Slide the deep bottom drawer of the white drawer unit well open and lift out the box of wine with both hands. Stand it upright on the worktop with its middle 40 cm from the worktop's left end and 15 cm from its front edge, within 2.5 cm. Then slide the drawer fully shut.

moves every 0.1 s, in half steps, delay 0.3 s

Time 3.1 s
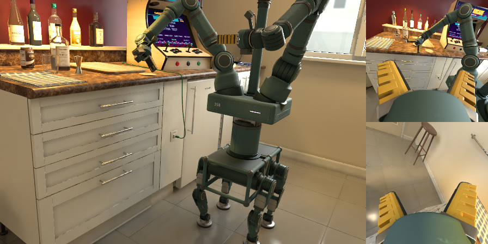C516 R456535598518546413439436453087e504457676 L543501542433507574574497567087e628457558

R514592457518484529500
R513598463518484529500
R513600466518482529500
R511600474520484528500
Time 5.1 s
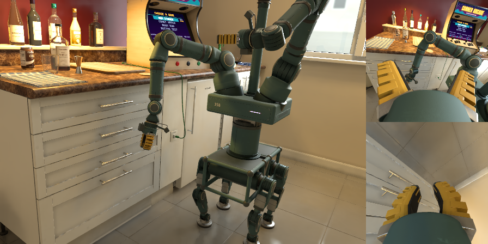C516 R460635584479595476542487410028e478507624 L543501542433507574574497567087e628457558

R486560524525484524500
R486558524525484524500
R485554521525482524500
R482548522525482524500
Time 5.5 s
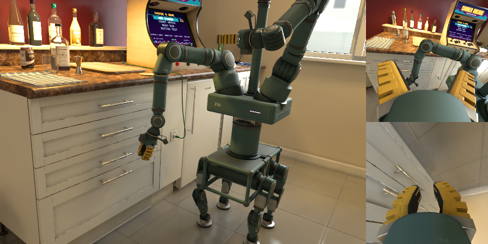C516 R457649590465593490554512417028e483520610 L543501542433507574574497567087e628457558

R482546522525482524500
R482542519525484524500
R481536517525484524500
R480532514526484527500
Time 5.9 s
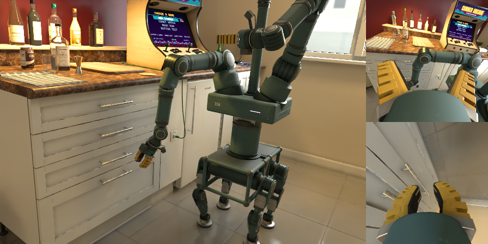C516 R453661594449586500561536429028e492534598 L543501542433507574574497567087e628457558

R481528512526484527500e557572478
R480522509524484526500e546566490
R482518508522486522500
R486512503518488520500
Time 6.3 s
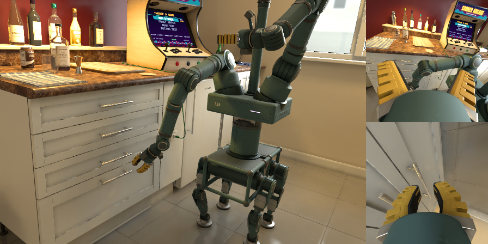C516 R449668598433574508559559446028e505549590 L543501542433507574574497567087e628457558

R489508503512492514500e510530506
R495504501507496509500e499514506
hold
hold
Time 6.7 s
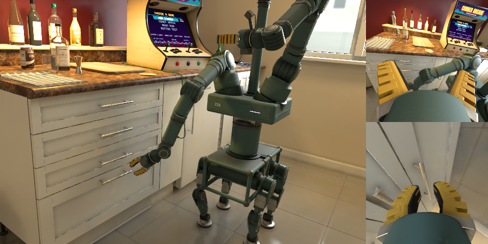C516 R446672599422561511554575461028e514562589 L543501542433507574574497567087e628457558

hold
R485510502
R469520505
R461528507
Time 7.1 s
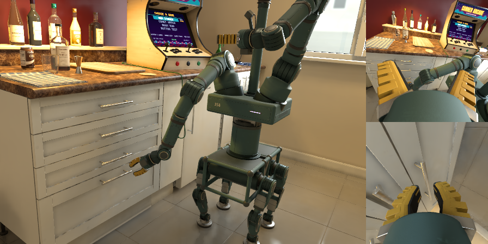C516 R445672599420559512552577463028e513564590 L543501542433507574574497567087e628457558

R456530507e459530545
R458528508e458528547
R464524506
R475522504
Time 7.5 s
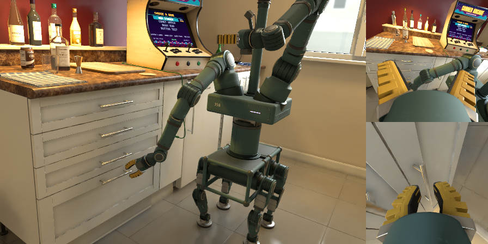C516 R439676600420559512552577463028e510568594 L543501542433507574574497567087e628457558

R478514501
R487508502
hold
hold
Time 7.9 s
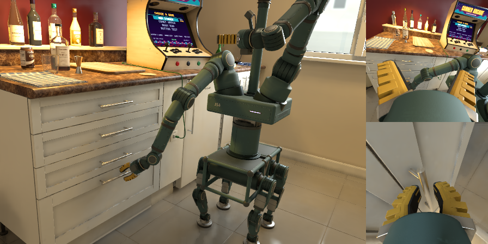C516 R432681601420559512552577463028e504574602 L543501542433507574574497567087e628457558

R500500500500500500472
hold
hold
hold
hold
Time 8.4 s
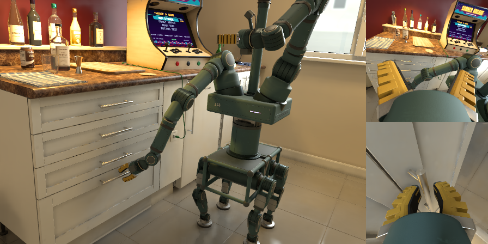C516 R431682601420560512552577463028e503576604 L543501542433507574574497567087e628457558

hold
hold
hold
R502502497
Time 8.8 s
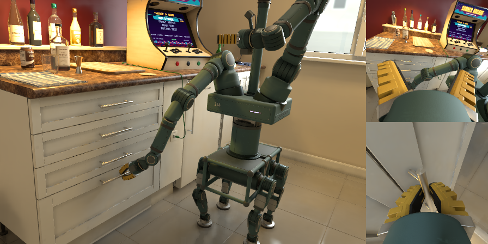C516 R431682601420559512552577463010e503576604 L543501542433507574574497567087e628457558

R509502493
R512502491
R517502487
R522504483
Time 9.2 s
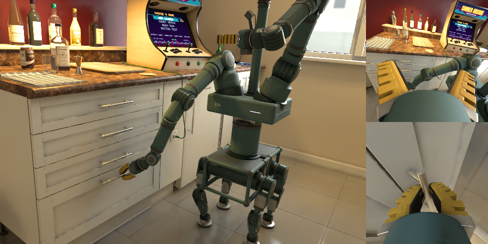C516 R431682601420559512552577463009e503576604 L543501542433507574574497567087e628457558

R527504479
R531504474
R539504470
R545504464
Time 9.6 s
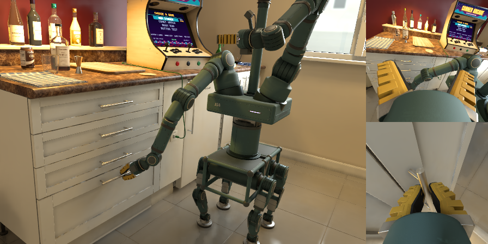C516 R432681601420559513551578463008e504575603 L543501542433507574574497567087e628457558

R549504461
R552504459
R559504456
R568504448
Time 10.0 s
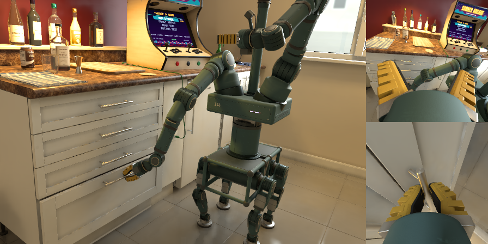C516 R437681597420559512551577463008e507574600 L543501542433507574574497567087e628457558

R575504444
R579504442
R579504442e546498474
R576504443e547502476
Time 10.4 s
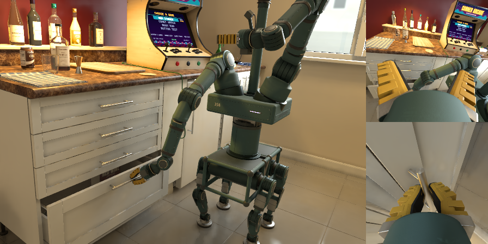C516 R448681589420559512551577463009e512573595 L543501542433507574574497567087e628457558

R575504444
R571504447
R564504452
R552504459
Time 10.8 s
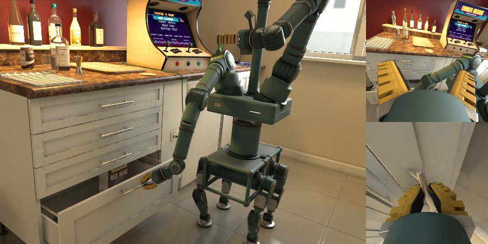C516 R464681578420559512551577463009e521572590 L543501542433507574574497567087e628457558

R543504467
R531504474
R523504481
R515504486
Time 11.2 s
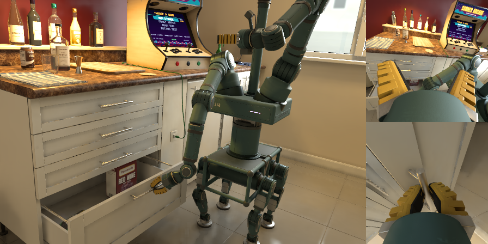C516 R477682569420559512551577463009e528573587 L543501542433507574574497567087e628457558

R512504488
hold
R506504494
hold
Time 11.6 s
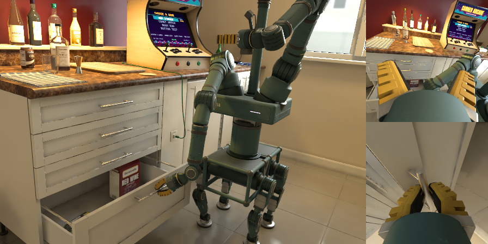C516 R481682565420559512551577463009e530574587 L543501542433507574574497567087e628457558

hold
R500500500500500500500
hold
hold
hold
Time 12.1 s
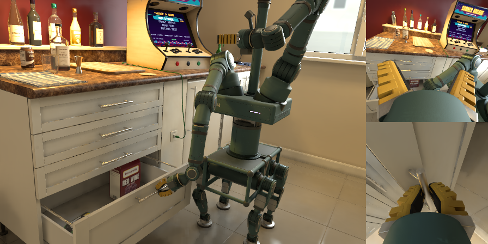C516 R482682565420559512551577463009e530574587 L543501542433507574574497567087e628457558

R500500500500500500520
hold
hold
hold
hold
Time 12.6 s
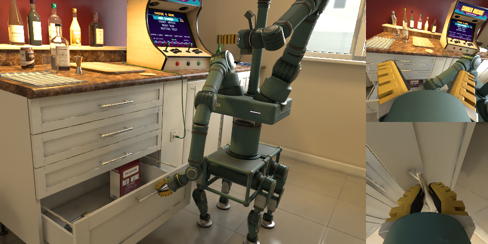C516 R482681565420559512551577463009e530573587 L543501542433507574574497567087e628457558

hold
hold
hold
L496508502
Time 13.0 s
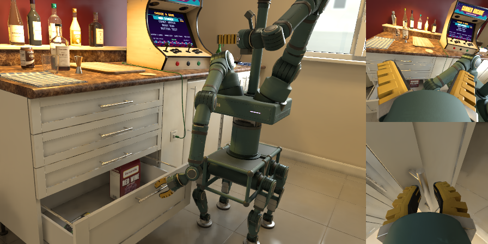C516 R482681565420559512551577463028e530573587 L543501542433507574574497567087e628457558

L487526506500498500500
R507498497 L475546511498498499500
R522488494501500498500 L463570515497496498500
R530476492500500493500 L455586517497496498500
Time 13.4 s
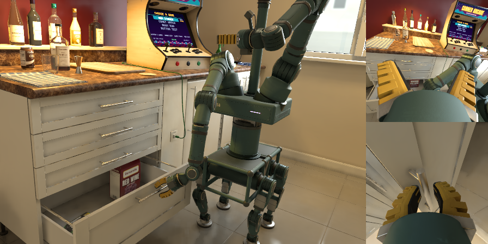C516 R482681565420559512551577463028e530573587 L543502542433507574574497567087e628458558

R522462494499500483500 L453594521497494498500
R508454502499502474500 L454594522495494497460
R493450512496504467500 L456594523493494496460
R478446524493506465500 L453598524491494495460
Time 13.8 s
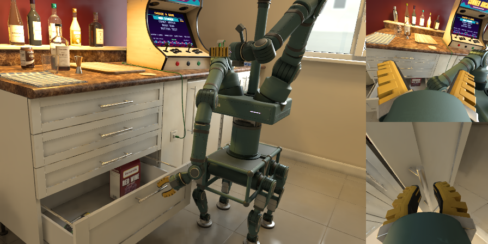C516 R486679564422561512553576463028e531569584 L535516545431509572572498569087e622462553

R462446540488508465500 L455598525492494493500
R449452554485508470500 L457596526492494493460
R439464568483510478500 L459596527492494493460
R436484576481514484500 L459596527491494492469
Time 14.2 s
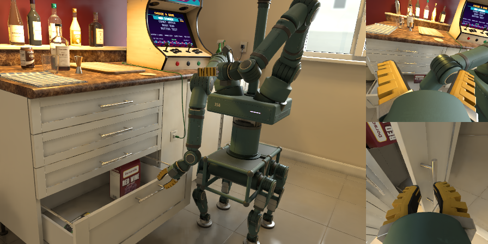C516 R485668566437577511567562459028e522549581 L525536550429513569569499572086e612470546

R435502582481516493500 L459596527489494491500
R442518582481518500500 L460594528489494491500e446546493
R450528584482520508500 L462596529490494489500
R458538587483522513500 L461598530488492488500
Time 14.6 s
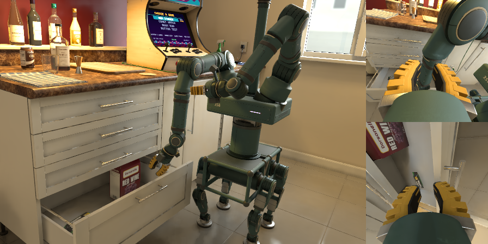C516 R473661580451587505573543447028e505535588 L516557556427521565566500575020e601481541

R469544587487524518500 L462596529487492487500
R476548591489526519540e465568558 L464598530487492487500
R485550591490526520540e474572555 L463598531486494485500
R491550590494526522540e486572547 L464596532486494485500
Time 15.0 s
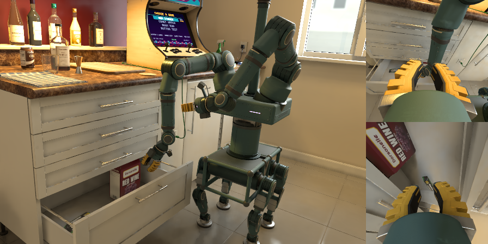C516 R462666598448585500562538432028e488540603 L508578562426531560563501577019e590492540

R498548590496526523540 L467596532484492484500
R502546590496526523540 L464596532483492485500
R509544591496526523524 L463598534481492484500
R510538581497524521500 L463598534481492482500e444556536
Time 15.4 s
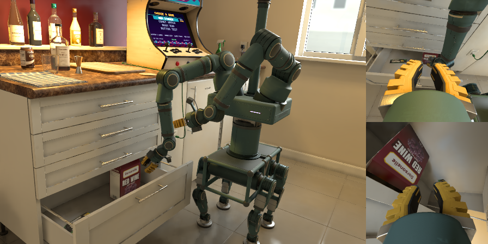C516 R459677617437577506542541419028e483555615 L500599569428544553560502580019e578505541

R510528562498518515500 L464596532481490482500e439554548
R507518539498512511500 L464596532481490482500
R503508518 L465598531479490481500
L464596530476490481500
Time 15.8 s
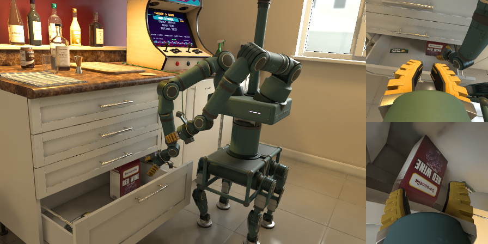C516 R460686636427566517519543412071e484570623 L492620576431559543556506583019e567518546

L463596531474488482500
R500500500 L463598527472486481500
L463596522469486482500
L466588517472488488500
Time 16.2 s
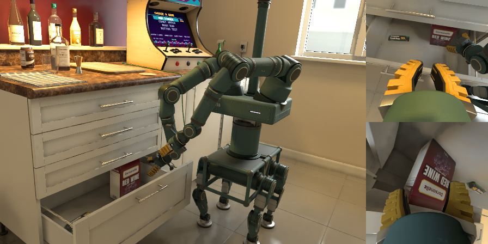C516 R461688641425563520512543411071e485574626 L484641583438573528552511585019e553530561

L471578510482492494500
L476568505
L483550501497498501500
L490534501
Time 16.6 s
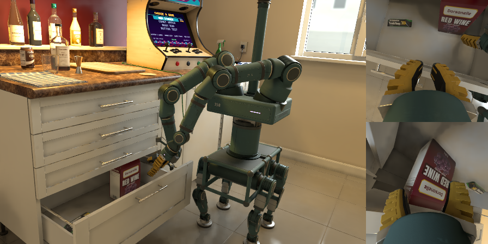C516 R461688641425563520512543411071e485574626 L477662588447584507546522586019e542545587

L501518494
L509508489
L511502490
L506500494
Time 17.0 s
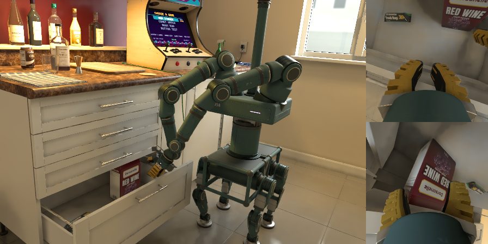C516 R461688641425563520512543411071e485574626 L474673589448585503545524586019e545561590

hold
L505502496
hold
hold
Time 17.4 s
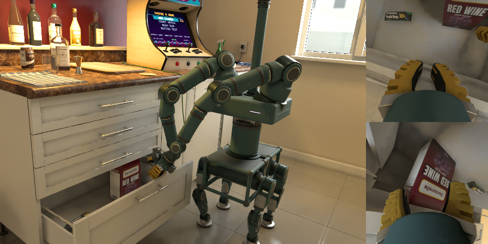C516 R461688641425563520512543411071e485574626 L475674588447585503545525586019e546561590

R489510507
R476522516
R468532523
R466534522
R465532519
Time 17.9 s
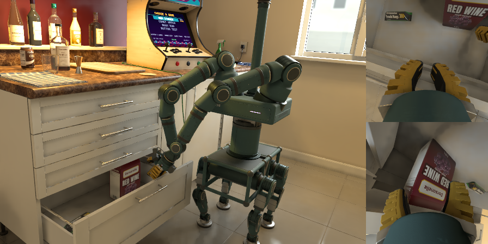C516 R460689642425563520512543411071e485575626 L475674588447585503545525586019e546561590

R468528514 L505502496
R474518501
R482508487
R496502475499498497500
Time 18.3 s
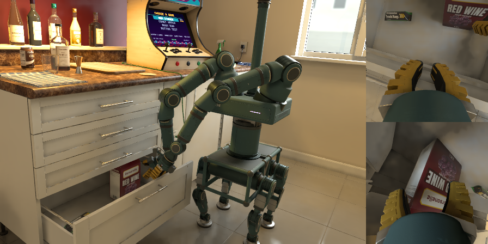C516 R452696646425563520512543411071e486581632 L475674588447585503545525586019e546561590

R513498470499494495500
R521494461500488493500
R522494455501482494500
R519494453501478494500
